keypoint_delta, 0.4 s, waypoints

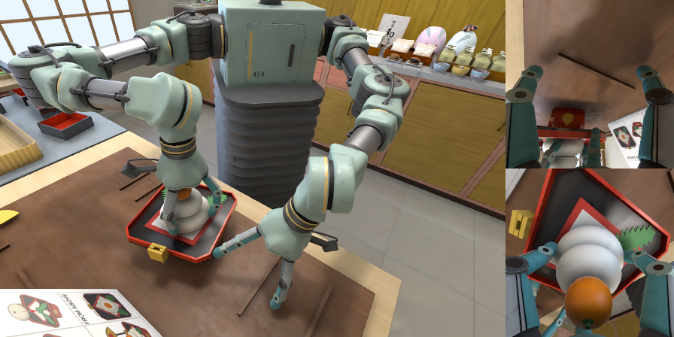R -118 411 362, -1 100 -1, 27 2 96, 95, tips 0 -59 146, 41 38 145, -50 6 145. L 36 460 274, -37 93 4, 37 18 -91, 142, tips 0 82 147, 71 -41 147, -79 -32 146. Base. Camera 515, 3 63 78, 100 -5 0

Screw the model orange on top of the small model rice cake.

R504506504531500511474498490t500542491i459462484m551494483 L493497501500501501499500500t500500500m487490485 B500500500
